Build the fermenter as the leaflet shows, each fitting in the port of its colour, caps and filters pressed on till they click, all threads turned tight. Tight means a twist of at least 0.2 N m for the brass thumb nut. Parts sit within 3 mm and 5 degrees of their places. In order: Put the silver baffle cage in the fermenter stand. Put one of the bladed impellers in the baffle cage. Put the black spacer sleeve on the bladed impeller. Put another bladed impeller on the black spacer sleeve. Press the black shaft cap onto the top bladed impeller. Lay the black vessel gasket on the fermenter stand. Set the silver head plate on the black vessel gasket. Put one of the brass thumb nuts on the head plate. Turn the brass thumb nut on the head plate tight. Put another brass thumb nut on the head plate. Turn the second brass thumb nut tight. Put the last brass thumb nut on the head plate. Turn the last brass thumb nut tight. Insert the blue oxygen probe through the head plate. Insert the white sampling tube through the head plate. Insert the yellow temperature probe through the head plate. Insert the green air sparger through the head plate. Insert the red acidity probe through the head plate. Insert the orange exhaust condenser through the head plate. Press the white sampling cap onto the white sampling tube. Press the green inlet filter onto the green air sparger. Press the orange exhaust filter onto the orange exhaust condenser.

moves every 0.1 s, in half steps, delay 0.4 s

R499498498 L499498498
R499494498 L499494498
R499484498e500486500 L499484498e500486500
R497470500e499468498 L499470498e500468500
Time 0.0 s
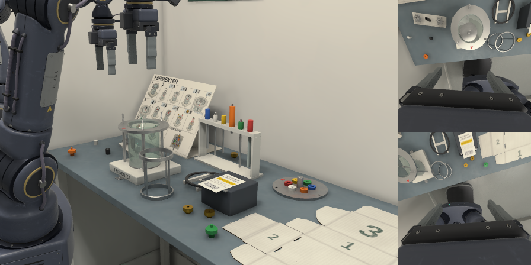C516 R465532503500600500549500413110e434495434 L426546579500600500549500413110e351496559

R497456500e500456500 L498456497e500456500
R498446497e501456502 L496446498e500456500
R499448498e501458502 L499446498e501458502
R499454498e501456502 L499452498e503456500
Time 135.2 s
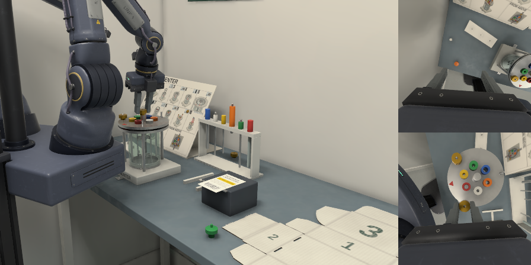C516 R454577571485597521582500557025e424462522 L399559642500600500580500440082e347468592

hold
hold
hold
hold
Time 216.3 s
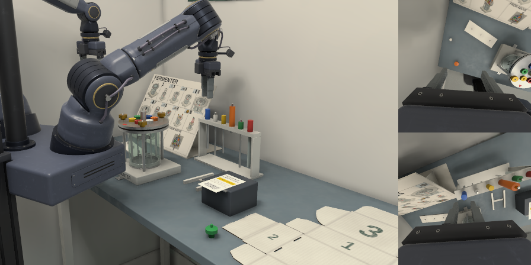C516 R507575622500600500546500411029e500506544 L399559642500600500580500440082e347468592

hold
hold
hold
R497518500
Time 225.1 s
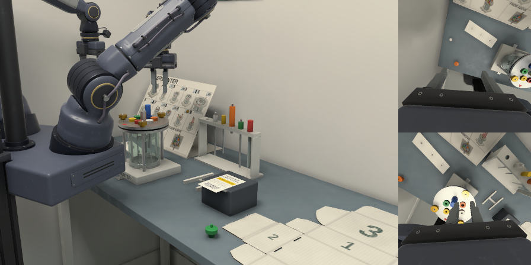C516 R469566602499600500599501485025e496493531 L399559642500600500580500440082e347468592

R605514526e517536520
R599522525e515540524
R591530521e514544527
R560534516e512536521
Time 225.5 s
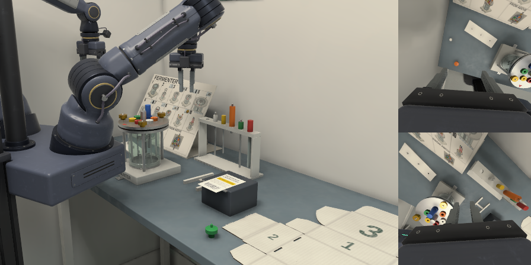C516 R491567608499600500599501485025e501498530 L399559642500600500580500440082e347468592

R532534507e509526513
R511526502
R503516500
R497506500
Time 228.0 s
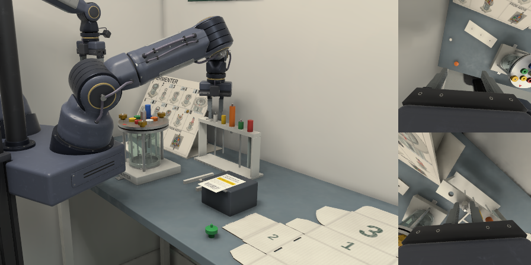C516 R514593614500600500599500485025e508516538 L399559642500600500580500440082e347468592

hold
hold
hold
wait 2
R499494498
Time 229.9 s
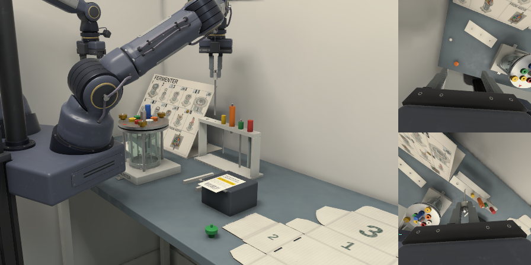C516 R513553614500600500599500486014e501502537 L399559642500600500580500440082e347468592

R402488445500494500500e482464451
R402494445498494501500e483470456
R403496446500494503500e479470461
R402498445500494503500e473466462
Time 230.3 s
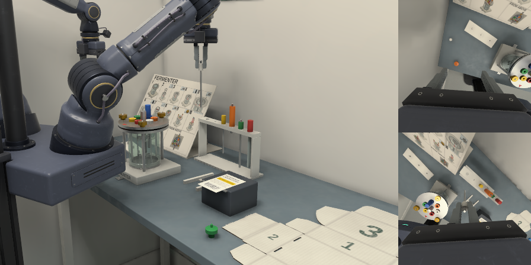C516 R498546605501600500599499489014e498493528 L399559642500600500580500440082e347468592

R406498447e471468466
R411502450500496500500e473472472
R423506457500494500500e478480479
R446514469
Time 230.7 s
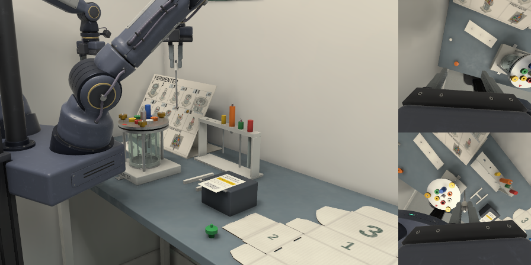C516 R478545594501600500600499494014e493485518 L399559642500600500580500440082e347468592

R471520484
R488520494500498503500
R496514498
hold
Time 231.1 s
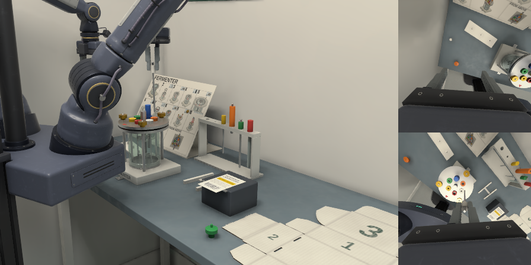C516 R461546585501600500600499497014e487479512 L399559642500600500580500440082e347468592

hold
R499500498
hold
hold
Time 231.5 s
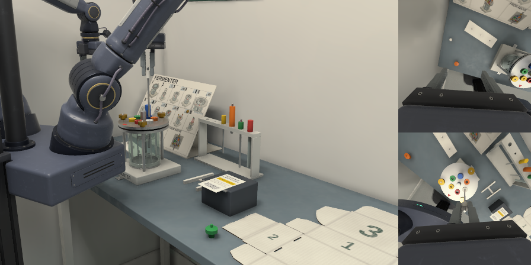C516 R458549584499600500600501498014e487479512 L399559642500600500580500440082e347469592

R499500496
R499502496
R499506496
R499508498
R499508498
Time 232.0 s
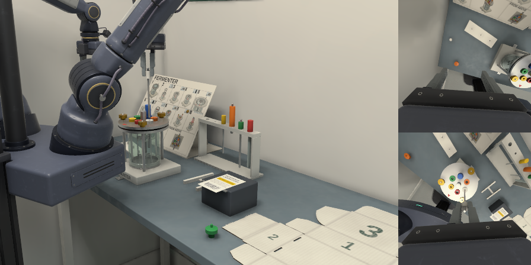C516 R458550584500600500600500498014e487479512 L399559642500600500580500440082e347468592

R499508498
R499508498
R499508498
R499508498
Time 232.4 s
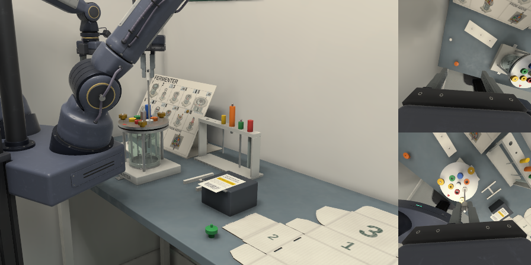C516 R459551583500600500600500498014e487479511 L399559642500600500580500440082e347468592

R499508498
R499508498
R499508498
hold
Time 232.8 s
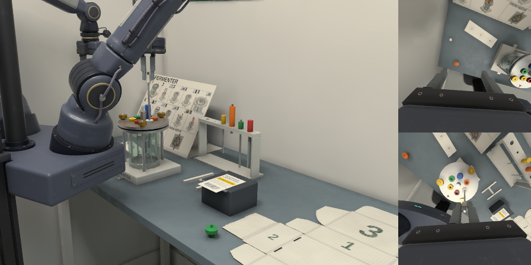C516 R459553583500600500600500498014e488480512 L399559642500600500580500440082e347468592

hold
hold
R498520497
R498544497e516516516
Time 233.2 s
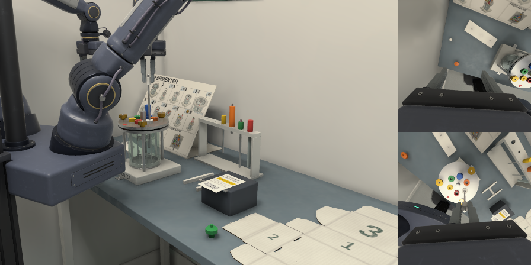C516 R459555583500600500600500498014e488480513 L399559642500600500580500440082e347468592

R499564498e525524524
R499576498e526528530
R499582498502500499500e524530534
R499576498e523530533
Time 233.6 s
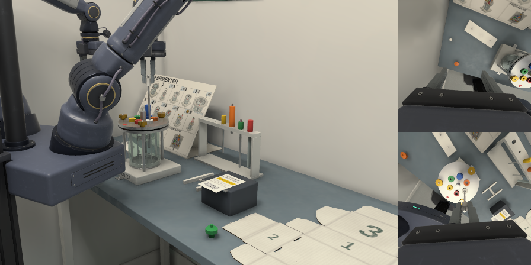C516 R459557583500600500600500498014e489481513 L399559642500600500580500440082e347468592

R499562498
R499544498
R499526498
R498516497500500500510
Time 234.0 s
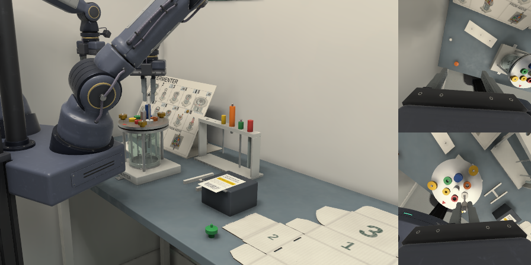C516 R459572583500600500600500498014e494486519 L399559642500600500580500440082e347468592

R500508497500500500507
R499500498
R499498498
hold
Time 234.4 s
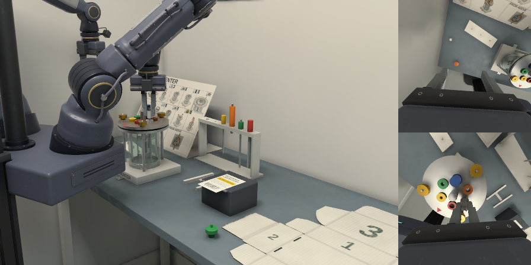C516 R459583583500600500600500498014e497490524 L399559642500600500580500440082e347468592

hold
R499494498
R499474498
R500452500
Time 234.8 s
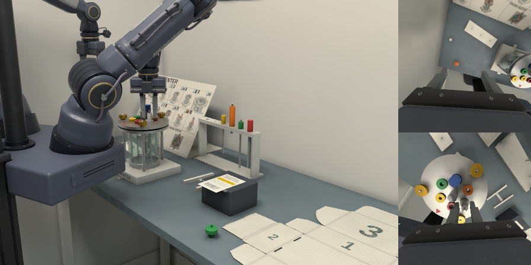C516 R459584583500600500600500498024e497491524 L399559642500600500580500440082e347468592

R508434501e486478470
R519428506e488482469
R545446515e498494477
R569468525500500500503e509508489
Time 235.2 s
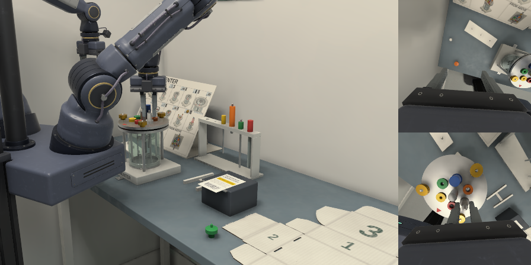C516 R459582583500600500600500498021e496490523 L399559642500600500580500440082e347468592

R587488529e519520499
R595496533500500500504e523528505
R598500534e525532511
R598502534e523532515
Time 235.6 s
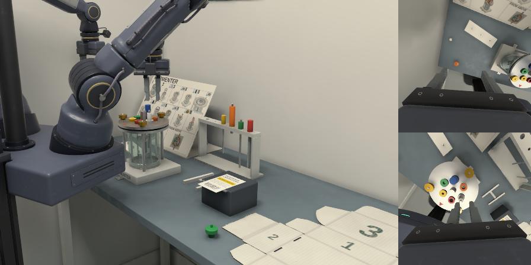C516 R463569585500600500600500498021e494486517 L399559642500600500580500440082e347468592

R599504533500500497500e524534520
R596506535
R598512534
R592516533
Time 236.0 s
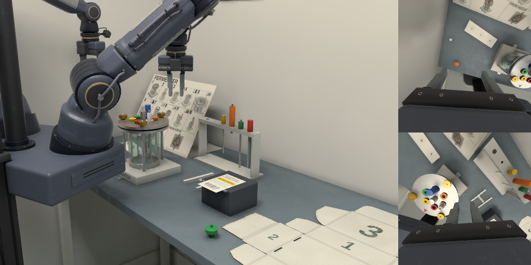C516 R483567592499600500600501498025e499491517 L399559642500600500580500440082e347468592

R588524531
R576528527
R550530519
R524528510e510530515
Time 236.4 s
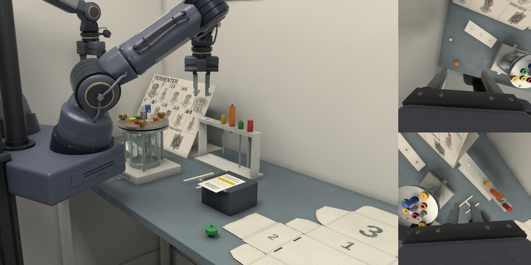C516 R504569599500600500600500498025e503498522 L399559642500600500580500440082e347468592

R507522503
R502514499
R497506500
hold
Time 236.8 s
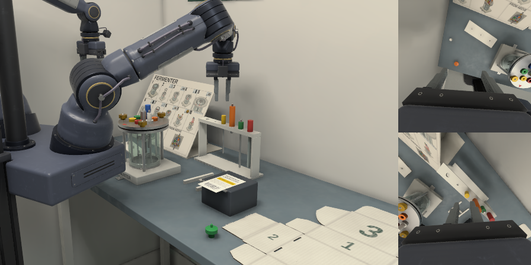C516 R520575605500600500600500498025e506506528 L400559642500600500580500440082e347468592

R497498500
hold
R499500498
R498514501
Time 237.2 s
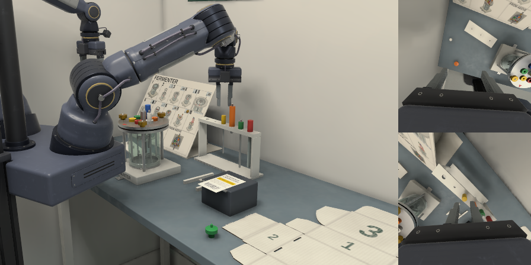C516 R521579605500600500600500498025e508509529 L399559642500600500580500440082e347468592

R498532501
R497546500
R499550498
R497542500
R497530500
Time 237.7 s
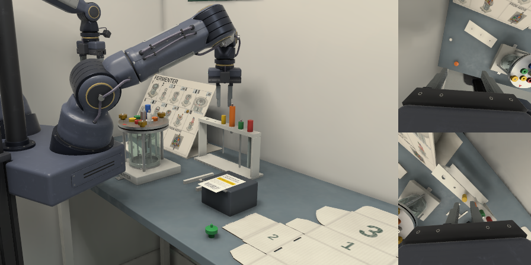C516 R521580606500600500600500498025e508510529 L399559642500600500580500440082e347468592

R499520498
R499510498
hold
hold
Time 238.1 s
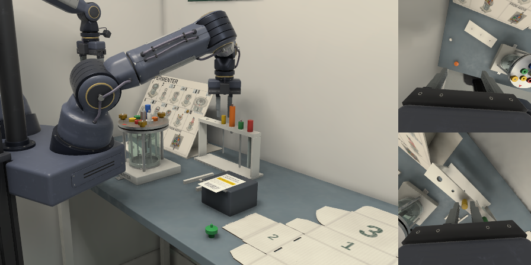C516 R521590606500600500600500498025e509513530 L399559642500600500580500440082e347468592

R499498498500500500475
hold
hold
hold
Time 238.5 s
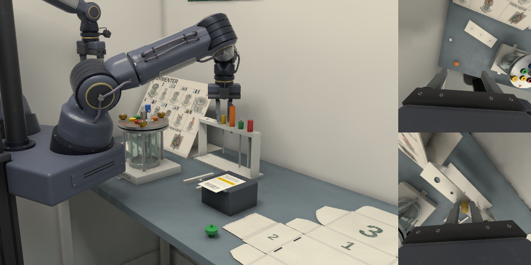C516 R521593606500600500600500498025e509515530 L399559642500600500580500440082e347468592

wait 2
R497494500
R497472500e499496498
R497444500e495484496
R499416498e488468494
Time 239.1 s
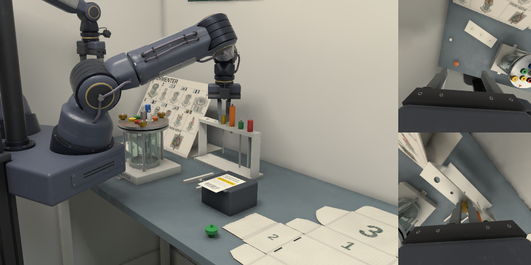C516 R521593606500600500600500498014e509515530 L399559642500600500580500440082e347468592

R499396498e483460497
R499386498e480458499
R496392498e478462503
R490402497500506500500e478464503
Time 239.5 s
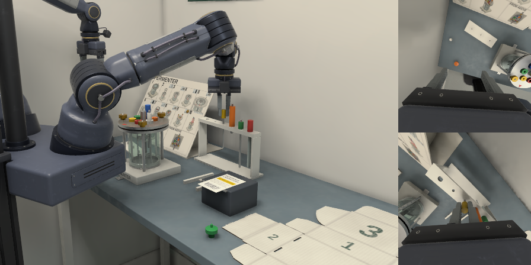C516 R521585606500600500600500498014e509513530 L399559642500600500580500440082e347468592

R477416495500510500500e480466499
R449438487500516500500e480464489
R423456481500518500500e478460479
R402462476500520500500e474456474
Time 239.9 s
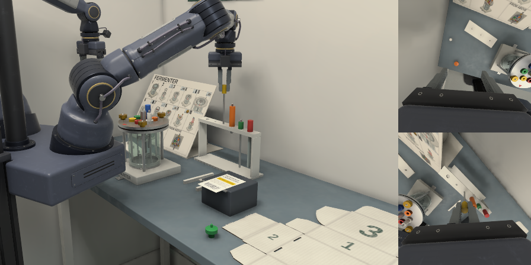C516 R521563606500600500600500498014e505504529 L399559642500600500580500440082e347468592

R397464475498522501500
R394464475498522501500
R394466475500522500500
R394468475501524502500
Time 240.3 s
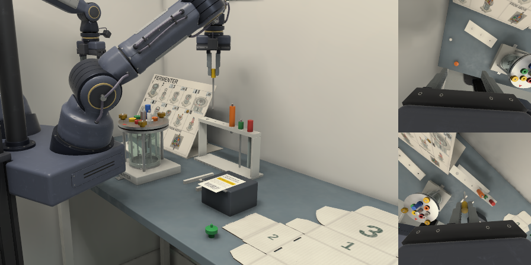C516 R509551603501600500599499486014e500496526 L399559642500600500580500440082e347468592

R391472474501524502500e469468488
R391480474498524501500
R394492475498524501500
R394508475501522502500
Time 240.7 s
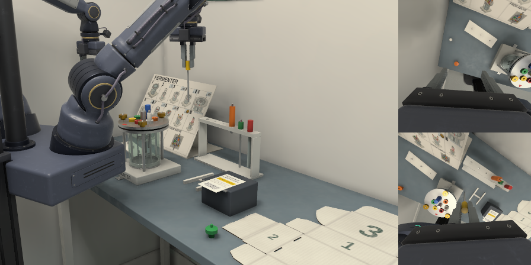C516 R487544598501600500596499470014e493486521 L399559642500600500580500440082e347468592

R397524475501522502500
R405538477500520500500
R417544480500520500500e493498525
R444542486501516502500
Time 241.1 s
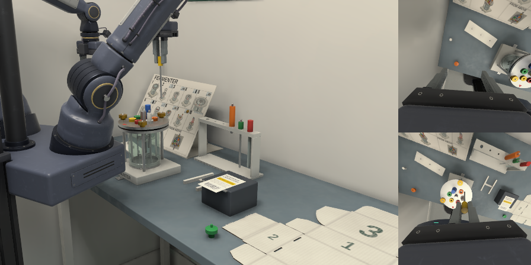C516 R465541593501600500589499454014e486479518 L399559642500600500580500440082e347468592

R471536491501512502500
R489528495
R496516498500504500500
R499506498
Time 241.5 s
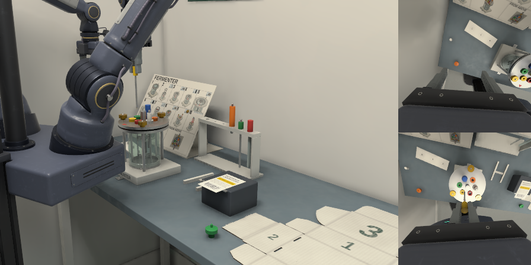C516 R446549589501600500581499442014e482476521 L399559642500600500580500440082e347468592

hold
hold
hold
hold
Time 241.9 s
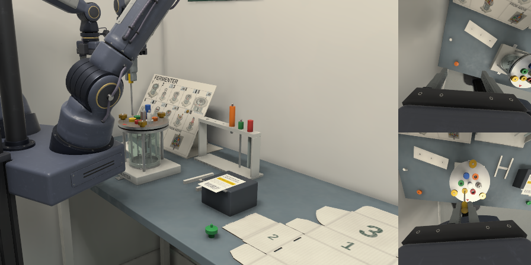C516 R444554589500600500578500438014e482477523 L399559642500600500580500440082e347468592

hold
hold
R500500497
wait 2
R499498498
hold
R499500498498500501500
R499504498
R499502498498500501500
R499500498
R499504498
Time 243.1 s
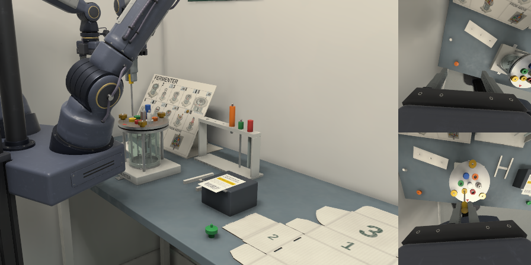C516 R444555589500600500578500438014e482477523 L399559642500600500580500440082e347468592

R499508498
R499510498
R499510498
R498510497
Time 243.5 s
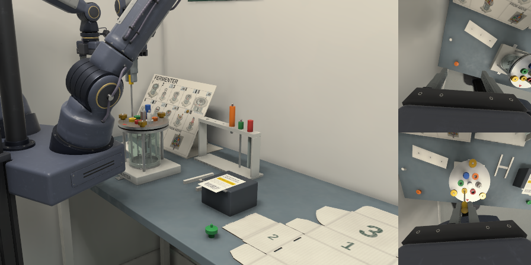C516 R444555589500600499578500438014e483478524 L399559642500600500580500440082e347468592

R498510497
R499510498
R499510498
hold
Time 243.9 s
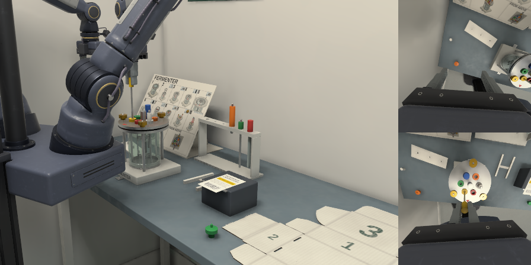C516 R444558589500600499578500438014e483478525 L399559642500600500580500440082e347468592

hold
hold
R499516498
R499538498
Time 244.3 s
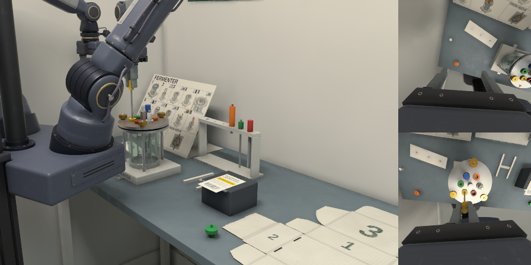C516 R444560589500600499578500438014e483479525 L399559642500600500580500440082e347468592

R499556498e517522524
R500566497501500502500
R500568497
R498564497
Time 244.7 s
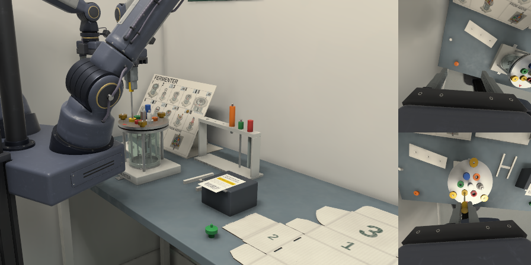C516 R444562589500600499578499438014e484479526 L399559642500600500580500440082e347468592

R498550497
R499534498
R499520498
R499512498500500500510
